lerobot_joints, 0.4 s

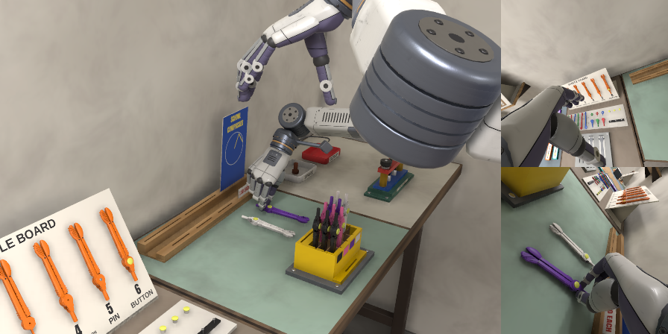R joints 42 38 -18 39 79 -74 -100, 613 -453 16, 16 -6 -99, 36 93 0, 0, tips 15 38 124, 16 58 126, 6 44 69, -9 40 61, -21 40 54. L joints 102 23 -74 106 69 -101 78, 523 20 432, 0 0 -100, -100 0 0, 96, tips 15 12 123, 21 -106 124, 4 -106 125, -13 -107 122, -28 -104 102. Torso joints 761. Base. Camera 444 787 643, 15 -91 -39, -98 -18 4
{"right_j1.pos": 41.9, "right_j2.pos": 38.1, "right_j3.pos": -18.4, "right_j4.pos": 39.1, "right_j5.pos": 79.3, "right_j6.pos": -74.4, "right_j7.pos": -99.9, "right_grip.pos": 0, "right_thumb_x.pos": 14.9, "right_thumb_y.pos": 38.1, "right_thumb_z.pos": 124.0, "right_index_x.pos": 16.0, "right_index_y.pos": 57.9, "right_index_z.pos": 126.1, "right_middle_x.pos": 6.4, "right_middle_y.pos": 43.8, "right_middle_z.pos": 68.7, "right_ring_x.pos": -9.5, "right_ring_y.pos": 39.8, "right_ring_z.pos": 60.5, "right_little_x.pos": -20.6, "right_little_y.pos": 39.8, "right_little_z.pos": 54.4, "left_j1.pos": 102.1, "left_j2.pos": 22.8, "left_j3.pos": -74.4, "left_j4.pos": 105.7, "left_j5.pos": 69.2, "left_j6.pos": -100.9, "left_j7.pos": 77.8, "left_grip.pos": 100, "left_thumb_x.pos": 15.0, "left_thumb_y.pos": 12.0, "left_thumb_z.pos": 123.1, "left_index_x.pos": 21.1, "left_index_y.pos": -105.6, "left_index_z.pos": 124.2, "left_middle_x.pos": 4.0, "left_middle_y.pos": -106.2, "left_middle_z.pos": 125.3, "left_ring_x.pos": -12.6, "left_ring_y.pos": -106.9, "left_ring_z.pos": 121.5, "left_little_x.pos": -28.2, "left_little_y.pos": -104.3, "left_little_z.pos": 102.2, "t1.pos": 760.7, "forward.pos": 0.0, "left.pos": 0.0, "turn_left.pos": 0.0}

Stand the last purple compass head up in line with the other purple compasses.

{"right_j1.pos": 24.3, "right_j2.pos": 45.1, "right_j3.pos": -12.1, "right_j4.pos": 67.1, "right_j5.pos": 81.0, "right_j6.pos": -66.3, "right_j7.pos": -91.6, "right_grip.pos": 0, "right_thumb_x.pos": 15.7, "right_thumb_y.pos": 45.2, "right_thumb_z.pos": 122.1, "right_index_x.pos": 17.6, "right_index_y.pos": 47.8, "right_index_z.pos": 122.9, "right_middle_x.pos": 6.4, "right_middle_y.pos": 43.8, "right_middle_z.pos": 65.3, "right_ring_x.pos": -10.4, "right_ring_y.pos": 40.7, "right_ring_z.pos": 57.2, "right_little_x.pos": -20.6, "right_little_y.pos": 39.7, "right_little_z.pos": 52.6, "left_j1.pos": 102.1, "left_j2.pos": 22.9, "left_j3.pos": -74.3, "left_j4.pos": 105.9, "left_j5.pos": 69.2, "left_j6.pos": -101.0, "left_j7.pos": 77.9, "left_grip.pos": 100, "left_thumb_x.pos": 15.0, "left_thumb_y.pos": 11.9, "left_thumb_z.pos": 123.1, "left_index_x.pos": 21.1, "left_index_y.pos": -105.6, "left_index_z.pos": 124.2, "left_middle_x.pos": 4.0, "left_middle_y.pos": -106.2, "left_middle_z.pos": 125.3, "left_ring_x.pos": -12.6, "left_ring_y.pos": -106.9, "left_ring_z.pos": 121.5, "left_little_x.pos": -28.2, "left_little_y.pos": -104.3, "left_little_z.pos": 102.2, "t1.pos": 760.6, "forward.pos": 0.1, "left.pos": 0.2, "turn_left.pos": 0.0}
